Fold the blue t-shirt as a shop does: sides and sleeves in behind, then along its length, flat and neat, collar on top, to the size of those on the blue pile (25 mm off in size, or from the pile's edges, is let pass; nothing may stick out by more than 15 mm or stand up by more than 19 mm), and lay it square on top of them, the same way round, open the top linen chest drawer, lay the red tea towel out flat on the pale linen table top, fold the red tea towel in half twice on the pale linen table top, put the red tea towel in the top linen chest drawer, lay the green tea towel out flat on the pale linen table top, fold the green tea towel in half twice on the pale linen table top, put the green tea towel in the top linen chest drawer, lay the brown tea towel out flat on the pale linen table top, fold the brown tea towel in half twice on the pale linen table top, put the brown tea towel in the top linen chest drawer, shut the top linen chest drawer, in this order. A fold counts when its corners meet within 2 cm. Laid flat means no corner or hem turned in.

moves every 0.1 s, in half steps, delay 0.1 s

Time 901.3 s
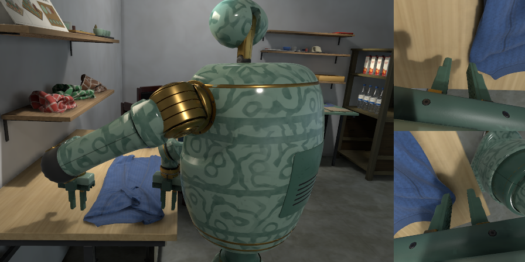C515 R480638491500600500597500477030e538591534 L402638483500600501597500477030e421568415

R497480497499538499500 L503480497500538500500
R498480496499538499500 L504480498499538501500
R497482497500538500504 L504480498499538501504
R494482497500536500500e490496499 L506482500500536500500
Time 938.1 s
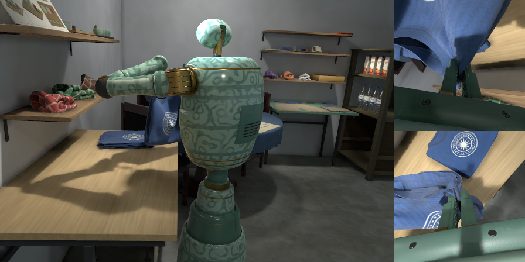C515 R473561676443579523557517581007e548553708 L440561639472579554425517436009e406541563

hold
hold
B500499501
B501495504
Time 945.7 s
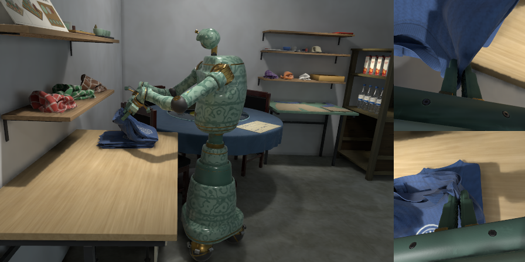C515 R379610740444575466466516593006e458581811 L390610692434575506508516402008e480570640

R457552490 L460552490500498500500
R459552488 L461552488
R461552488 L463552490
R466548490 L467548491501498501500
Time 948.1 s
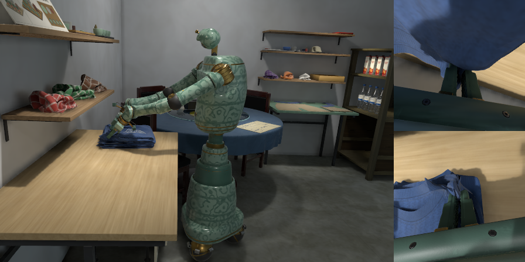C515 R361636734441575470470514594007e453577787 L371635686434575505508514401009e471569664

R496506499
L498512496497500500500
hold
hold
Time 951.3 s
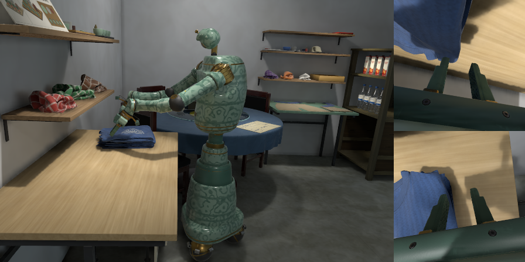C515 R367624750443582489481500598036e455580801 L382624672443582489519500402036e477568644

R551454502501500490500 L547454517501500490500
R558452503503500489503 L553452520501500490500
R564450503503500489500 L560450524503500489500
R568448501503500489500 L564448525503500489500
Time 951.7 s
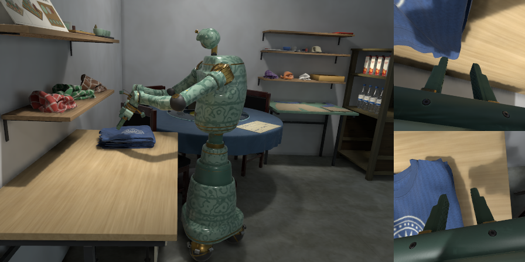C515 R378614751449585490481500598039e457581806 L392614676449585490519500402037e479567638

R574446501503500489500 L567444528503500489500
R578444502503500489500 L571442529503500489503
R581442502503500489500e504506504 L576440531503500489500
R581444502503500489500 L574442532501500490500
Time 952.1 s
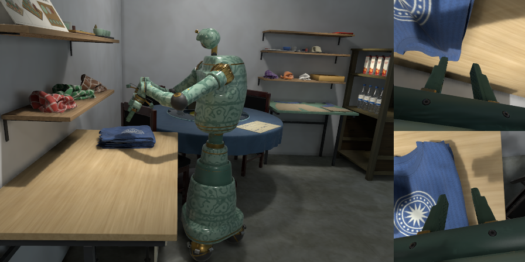C515 R393602751455589491481500598039e459582809 L407602681455589491519500402040e480563634

R552466500 L549464521
R518486501
hold
hold
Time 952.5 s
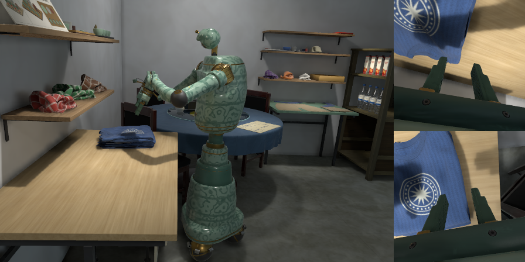C515 R402596752458590492481500598039e458582809 L415596685458590491519500402040e480561633

R501500499
hold
L501498501
hold
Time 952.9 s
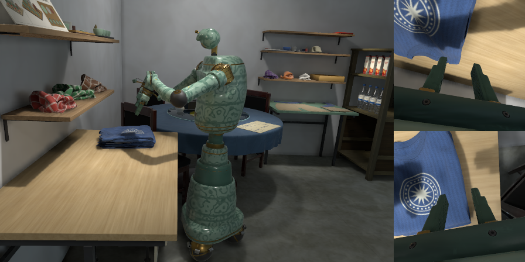C515 R402596751458591492481500598039e458582809 L415596685458590491519500402040e479561633

hold
R522522488501500493509 L516522518503500491507
R542546476504500484516 L529546536504500484514
R546556472504500482500 L534556543504500482500
R545556473502500480507e515520478 L532556542504500482507
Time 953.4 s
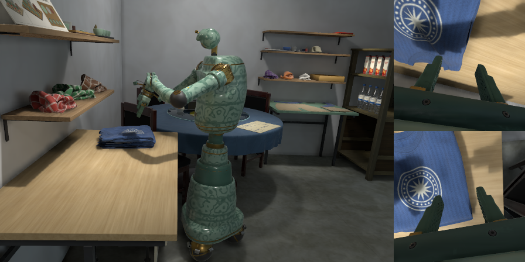C515 R407602748465593493481500598055e460584807 L418602690465593493519500402054e479564636

R542554476502500480500e515520478 L531554537504500482500
R538550481504500482507e512516481 L529552533504500482507
R534548485504500482500 L525548526504500482500
R528548488504500482507 L522546523504502482508
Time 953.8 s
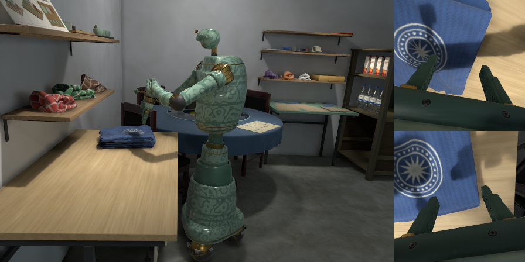C515 R416614743478597496481500598069e463587803 L424614697478597496519500402068e478568642

R524546489504500482500 L520546516504500482500
R520544494502500483500 L517546511502500483500
R513544498501500490500 L511544505503500489500
R508544500 L507544504
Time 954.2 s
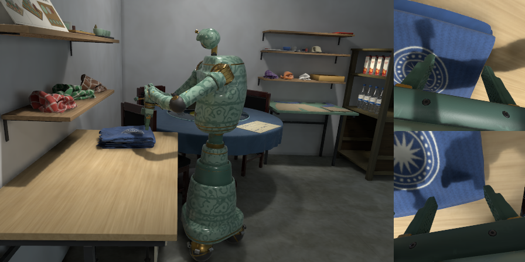C515 R420624742491600498481500598076e464589801 L428624700491600498519499402076e478572646

R506542500 L504542501
R504542501 L504542498
R503536500 L503534500
R504530501e514512497 L504530501
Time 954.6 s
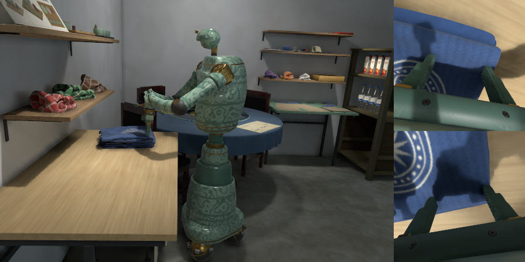C515 R421633742491600498481500598076e468592801 L429633701492600498519500402076e481576647

R504522501e513510495 L504522501
R503516500 L504518501
R501512501 L503514500
R501510501 L503512500
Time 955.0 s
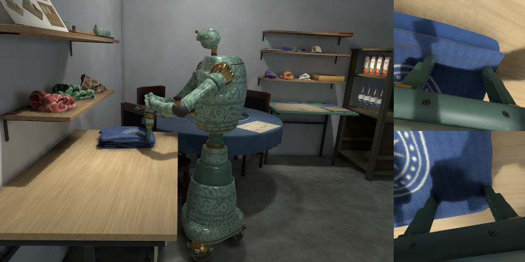C515 R422637742491600498481500598075e469593800 L430637701491600498519500402076e482577648

L503510500500500500497
L503510500500500500509
R501506501
hold
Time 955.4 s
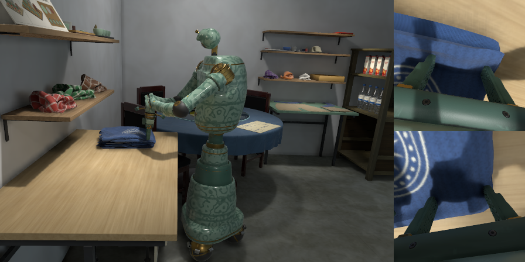C515 R422638742491600498481500598075e470594800 L430637701491600498519500402076e482577648

hold
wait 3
R501492501 L501496499
R499478501500500503500 L501482499500500503500
R496468502500500506500 L499470499
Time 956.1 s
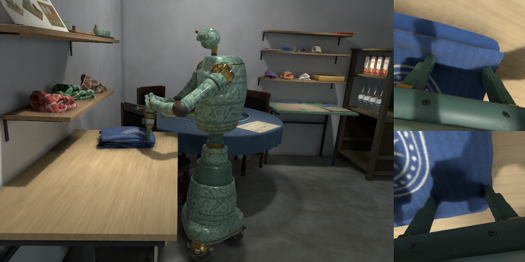C515 R422636742490599498481500598076e469593801 L430636701490600498519500402075e481577647

R494460500500500506500 L494462497500500506500
R490456499499500510500 L489458497499500510500
R482454499498500514500 L481454493496500516500
R470450499498500517500 L473450491496500518500
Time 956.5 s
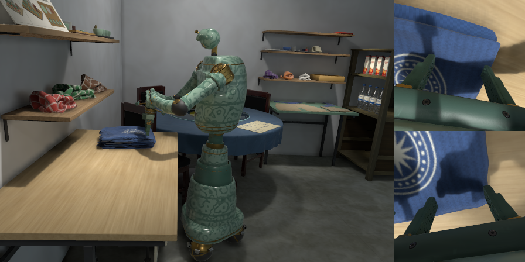C515 R419627742483598497481500598076e467592802 L427627700483598497519500402075e480574645

R463448501498500517500 L466448487498500517500
R455444501498500517500 L457444481496500516500
R446442501496500518500e480482495 L451442479496500516500
R439438503496500518500e477478492 L444436477496498518500
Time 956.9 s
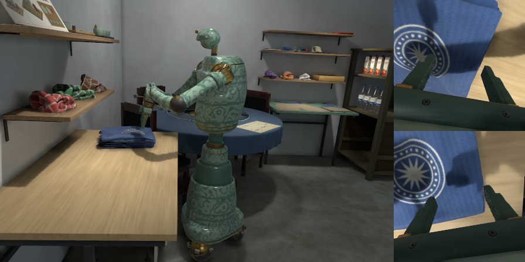C515 R409615742470595495481500598076e463588802 L418616696471596494519500402075e478568642

R441440502496500516500e473476494 L446438476498498517500
R462460500497500511500 L466462484497500511500
R486484500499500504500 L487486493
hold
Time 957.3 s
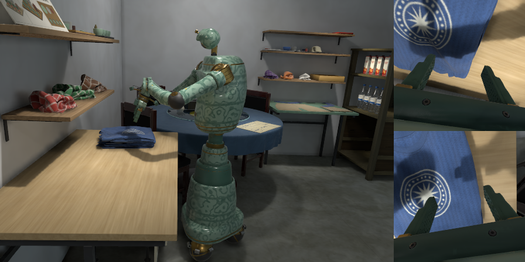C515 R401607742463593493481500598076e459584801 L411607693463593493519500402075e476565642

R501500501 L501498501
R503506500 L501504501
R507530496501500496500 L506528508501500496500
R514556491503500491500 L512554514501500490500
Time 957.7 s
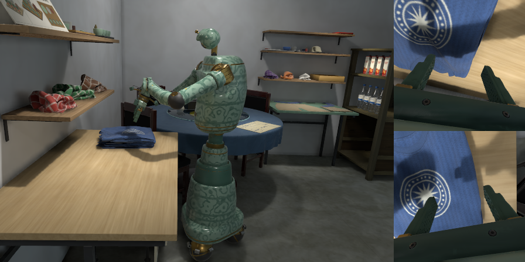C515 R402610742464593493481500598076e460585801 L411609694464593493519500402075e476566642

R519566488503500489500 L515566517503500489500
R518562490503500489500 L513562515503500489500
R517556491503500489500 L512556514503500489500
R514554494501500487500 L510552510503500489500
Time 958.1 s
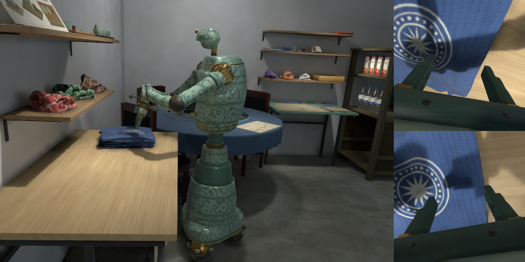C515 R405623740473596495481499598076e462588799 L413623697473596494519500402075e477571647

R510546496500500489500 L509548505503500489500
R507542498501500490500 L506542506503500489500
R504538498 L503538503
R501536499 L503536503
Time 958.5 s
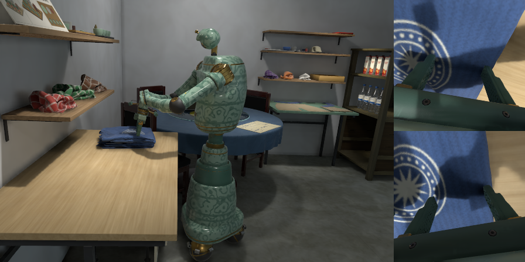C515 R407633739479598496481500598076e463589797 L415632698480598496519500402075e477573650

R503530500500500500500 L503530500
R501516501 L501516499
R501488501 L500488500
R497464500500500500490e497496497 L497464500500500500490
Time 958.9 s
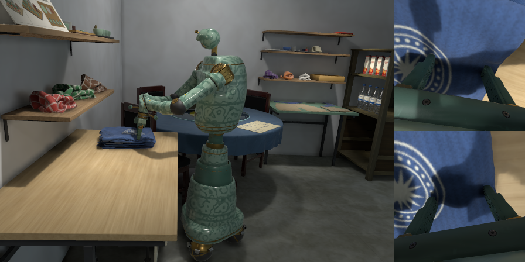C515 R407636739480598496481500598076e464589797 L415635698480598496519500402075e478575651

R474466498499500507500 L476466496500500506500
R453482494497500511490 L455482496497500511490
R442494494498500514500 L445496494498500514491
R445498494498500514500 L445498494498500514500
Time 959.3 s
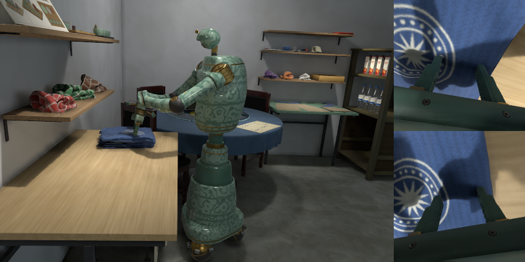C515 R399631738473596495481500598056e461586795 L407631697474596494519500402057e476572653

R466508495 L466508495
R489520497 L487520499
R499526499 L500526500
R500522500 L501520501
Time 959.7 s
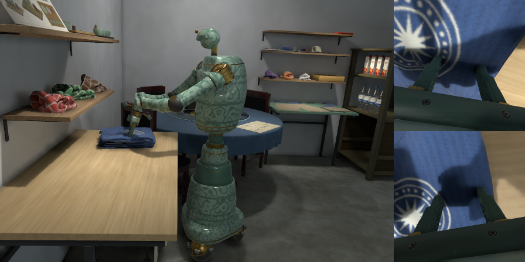C515 R394635738470595494481500598056e460586794 L402635696470595494519500402056e475572656

R503492500 L500492500
R500466500499500501507 L499468499500500503507
R480466495499500507500 L480468492499500507500
R459484488497500511507 L461484485497500511512
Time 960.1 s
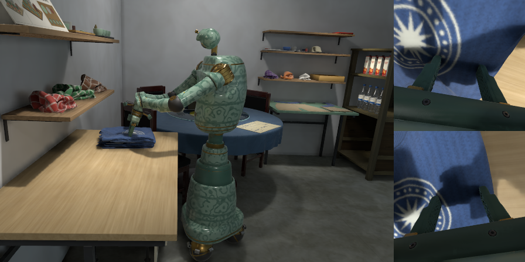C515 R393631737468594494481500598063e459585794 L401631696468594493519500402063e474571655

R449496484499500513500 L451496481499500513500
R452500487499500513500 L451500481498500514500
R472510492499500510500 L470510488
R490520496 L491520497
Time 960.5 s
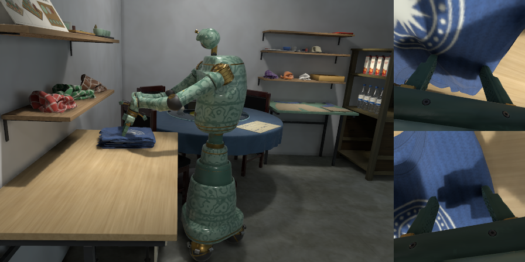C515 R383632735461592493481500598070e456581790 L392632692461592492519500402070e473570657

R500526500499500501500 L501526501
R500522500 L500520500
R501494501 L500492500
R499464499499500501503 L497466500500500503503
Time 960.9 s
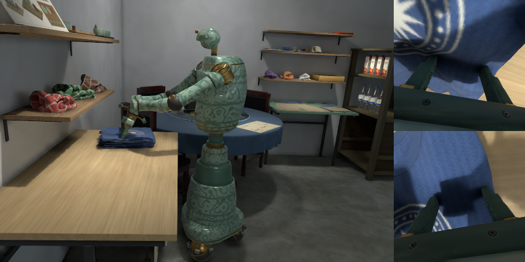C515 R383635735460591492481500598070e457582790 L392634692460591492519500402070e473571658

R477464495497500509500 L477466498499500507500
R456484491498500514503 L456484494498500514506
R445496489498500517500 L443496493496500518500
R445498489496500518500 L445498494496500518500
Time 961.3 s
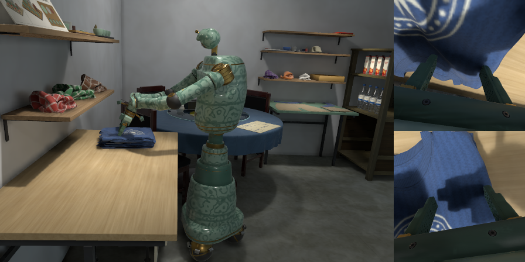C515 R375631733453588491481500598076e454579788 L384630691453588491519500402070e471568661

R467508494 L466506498497500511500
R490518499 L489518500
R500526500500500503500 L500528500500500503500
R501522499 L501522499
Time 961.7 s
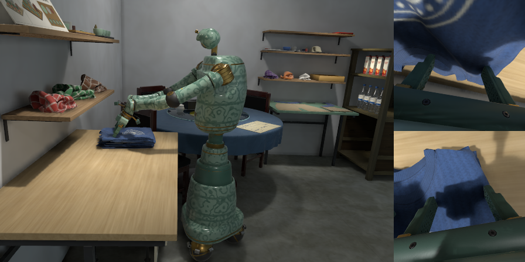C515 R371634732448585490481500598076e454578785 L379634691448585490519500402076e470568666

R501494499 L501492501
R501462501500500500495 L501462501500500500495
R502446504499500504500 L503448497499500504500
R503448508499500507494 L505448491499500507489
